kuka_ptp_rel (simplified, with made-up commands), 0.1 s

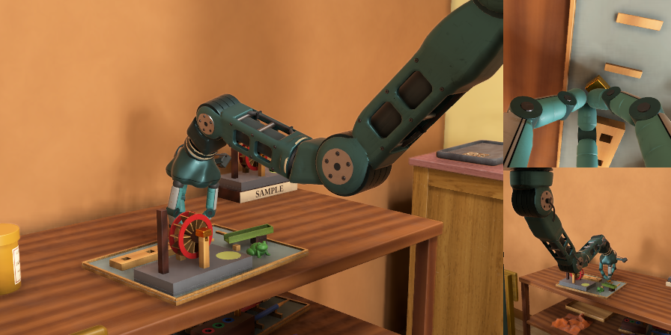R joints -24 35 72 -14 -61 -151, 627 226 33, 14 13 -98, -99 2 -14, 3, tips 0 -10 152, 8 5 152, -9 5 153. Torso joints 546. Camera -563 690 412, 87 -44 -21, -45 -89 0

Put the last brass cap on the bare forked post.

GRIP(10.4)
SET_index({index_x 1.9, index_y 1.0, index_z 0.7})
